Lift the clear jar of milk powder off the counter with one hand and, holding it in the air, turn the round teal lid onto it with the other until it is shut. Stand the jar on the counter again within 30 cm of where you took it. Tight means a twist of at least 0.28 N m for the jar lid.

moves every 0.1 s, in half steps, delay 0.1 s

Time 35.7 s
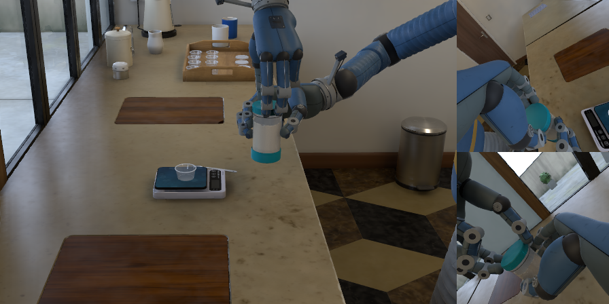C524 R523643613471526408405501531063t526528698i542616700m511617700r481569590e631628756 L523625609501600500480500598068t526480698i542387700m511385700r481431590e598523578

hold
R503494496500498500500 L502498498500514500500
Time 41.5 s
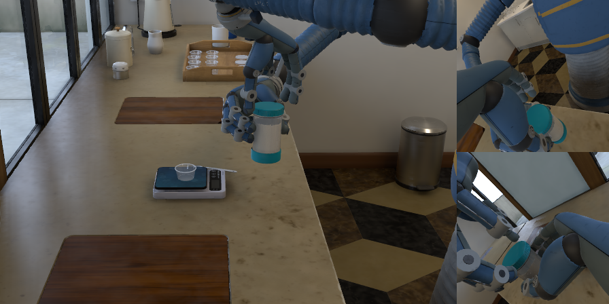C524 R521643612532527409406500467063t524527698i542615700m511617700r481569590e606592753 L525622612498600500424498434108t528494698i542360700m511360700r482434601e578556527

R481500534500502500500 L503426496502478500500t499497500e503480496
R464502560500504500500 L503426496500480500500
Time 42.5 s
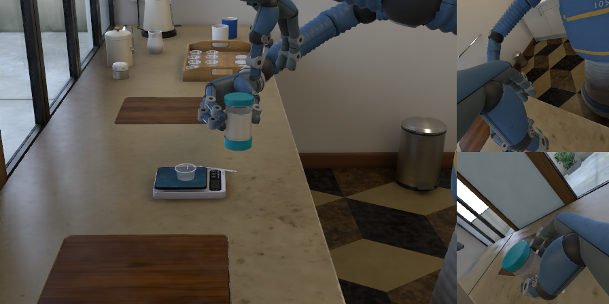C524 R503646641521527406403500478063t525527698i541615700m510616700r481569590e611592757 L524603612497600500439498420104t527490698i542360700m511360700r481435607e580546519

R450514586500510500500
R458532571500508500500
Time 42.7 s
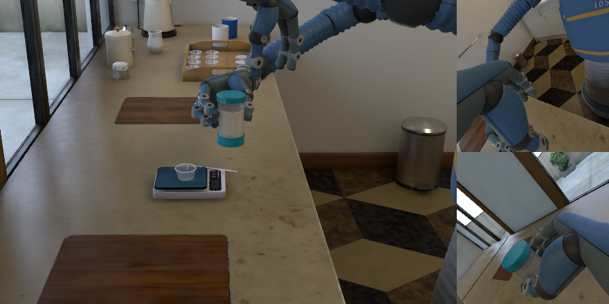C524 R499647647519527406402501480063t525527698i541615700m510616700r481569590e611592758 L524603612497600500439499421104t527490698i542360700m511360700r481435607e580546519

R471554551
R484570526
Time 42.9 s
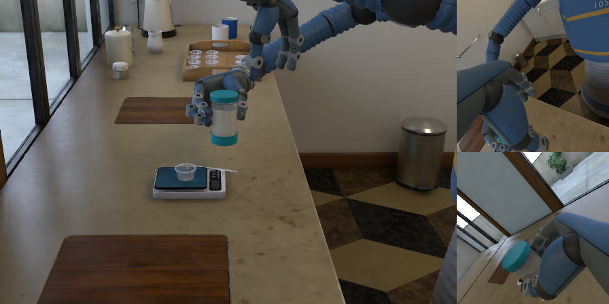C524 R494650656517527405402501483063t525527698i541615700m510616700r481569590e610593757 L524603612497600500439498421104t527490698i542360700m511360700r481435607e580546519

R495570509
R502560498
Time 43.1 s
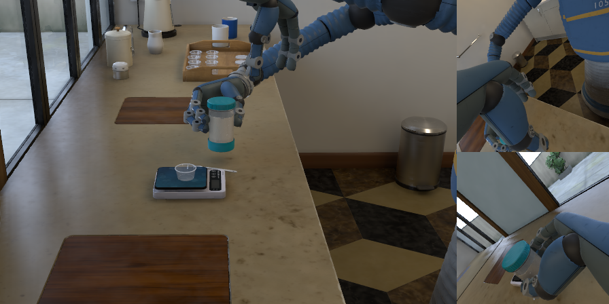C524 R493657658517527405401501483063t525527698i541615700m510616700r481569590e609596755 L524603612497600500439498421104t527490698i542360700m511360700r481435607e580546519

R505546497
R505528497
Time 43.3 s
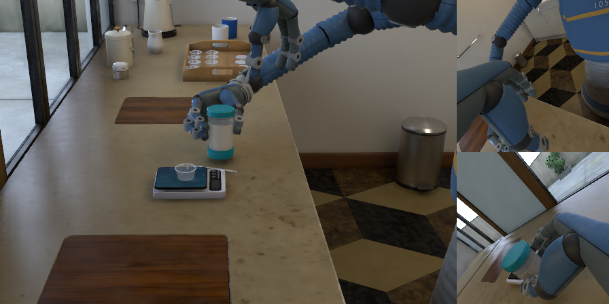C524 R492662658516527405401501483063t525527698i541615700m510616700r481569590e608600753 L524603612497600500439499421104t527490698i542360700m511360700r481435607e580546519

R504512499
hold
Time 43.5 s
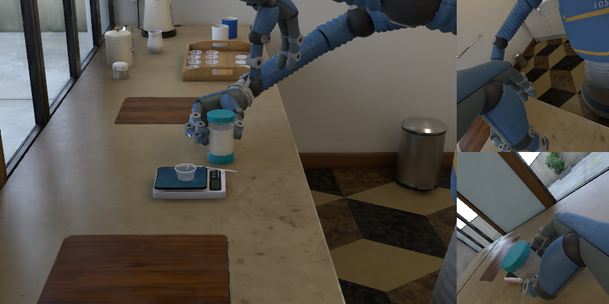C524 R493665658516527405401501483063t525527698i541615700m510616700r481569590e608602751 L524603612497600500439499421104t527490698i542360700m511360700r481435607e580546519

hold
R502500498t501527496i499488498m500488497
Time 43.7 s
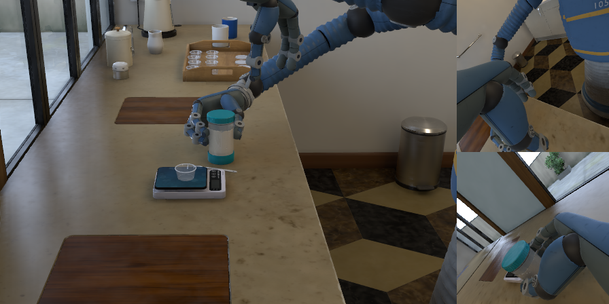C524 R493665658516527405401501484063t526527698i542615700m510616700r481569590e608602751 L525603612497600500439499421104t527490698i542360700m511360700r481435607e580546519

Rt500508499i500496499m500496499
Rt500499500i500501500m500501500
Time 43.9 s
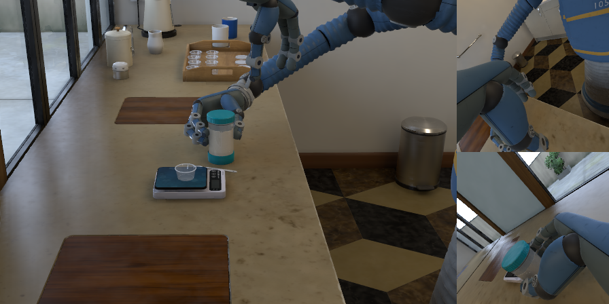C524 R493665658516527405401501484063t526527698i542615700m511616700r481569590e608602751 L524603612498600500439499421104t527490698i542360700m511360700r481435607e580546519

Rt500498500i500502500m500502500
Rt499497500i499503500m500503500
Rt499497500i500505500m500505500r500500501
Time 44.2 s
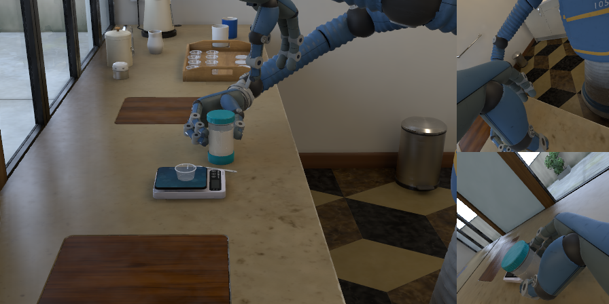C524 R492665658516527405401501484067t527525698i542617700m511617700r481569590e608602751 L524603612498600500439499421104t527490698i542360700m511360700r481435607e580546519

Rt499490500i500514500m500513500r500498507 L505496497
R502494498i500516500m500515500r501495510
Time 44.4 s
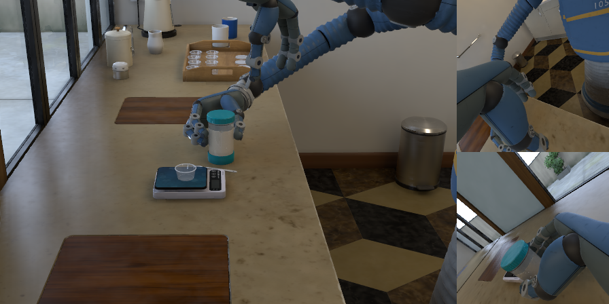C524 R492666658516527405401501484070t526523699i541618700m511619700r481569590e608602751 L524603612498600500439499421104t527490698i542360700m511360700r481435607e580546519

R501492508r501496511
R499488524t501498499r500499509
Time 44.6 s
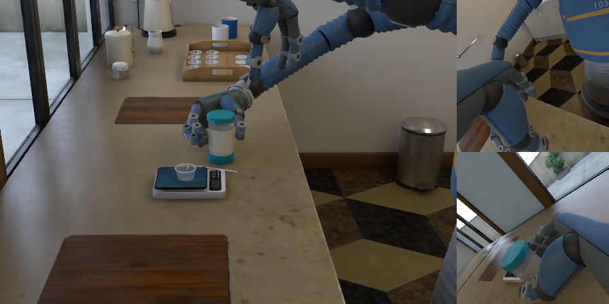C524 R492666658516527405401501484088t526516699i542630700m511630700r481566596e608602751 L524603612498600500439499421104t527490698i542360700m511360700r481435607e580546519

R496480546r500500506
R493474564r500500504
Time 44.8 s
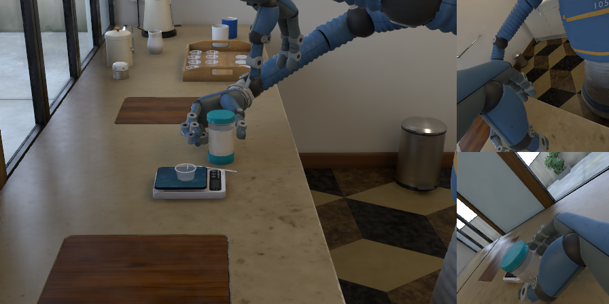C524 R492665659516527405401501484095t526514698i541635700m511634700r482564602e608602751 L525603612497600500439499421104t527490698i542360700m511360700r481435607e580546519

R491468578
R489466581
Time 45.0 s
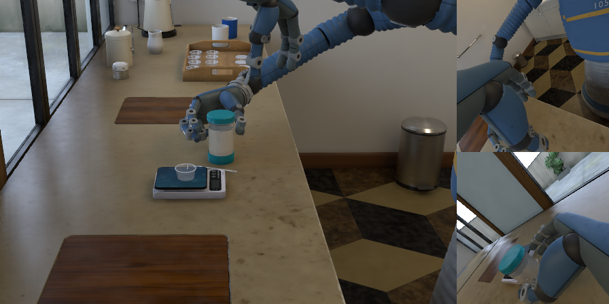C524 R491663665516527405401501484095t526514698i541635700m511635700r482564605e608601752 L524603612497600500439499421104t527490698i542360700m511360700r481435607e580546519

R489464577
R491464567
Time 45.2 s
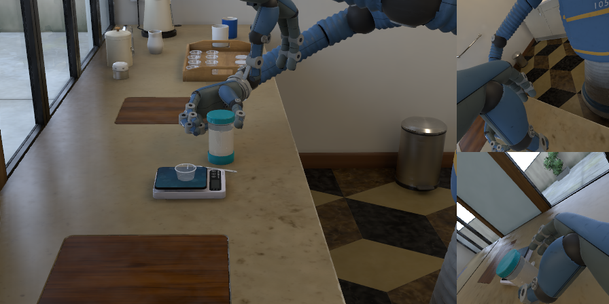C524 R490661672516527405401501484095t527514698i541635700m511635700r482564606e609599753 L525603612497600500439499421104t527490698i542360700m511360700r481435607e580546519

R492470555
R496474544
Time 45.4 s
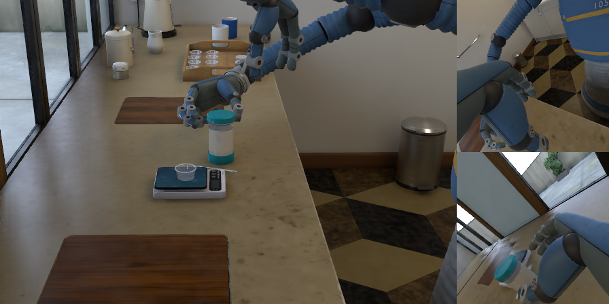C524 R489658678516527405401501484095t527514698i541635700m511635700r482564606e609598754 L524603612497600500439499421104t527490698i542360700m511360700r481435607e580546519

R498482526
hold
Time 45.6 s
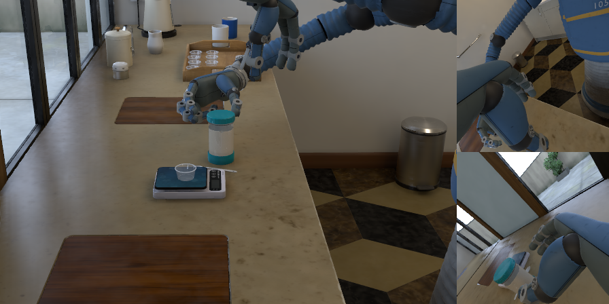C524 R488656683516527405401501484095t527514698i541635700m511635700r482564606e608597754 L524603612497600500439499421104t527490698i542360700m511360700r481435607e580546519

hold
hold
